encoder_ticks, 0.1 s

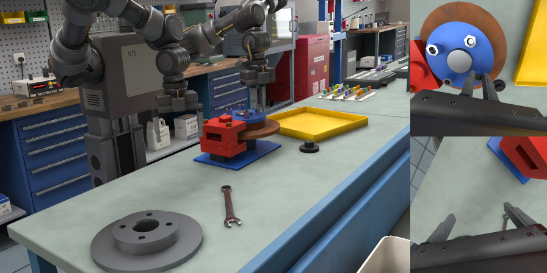R joints 128 19 -125 127 -53 17 -131, 419 -161 140, 0 -1 -100, 59 80 -1, 110. L joints 120 27 -111 120 -71 19 157, 457 186 157, 0 0 -100, 41 91 0, 18. Torso joints 711. Base. Camera 1211 -939 459, -64 71 -29, 76 65 -7
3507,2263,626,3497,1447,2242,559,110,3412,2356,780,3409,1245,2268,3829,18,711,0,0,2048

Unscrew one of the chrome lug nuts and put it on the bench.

3507,2264,626,3497,1447,2243,558,110,3411,2356,780,3407,1245,2268,3845,33,711,0,0,2048
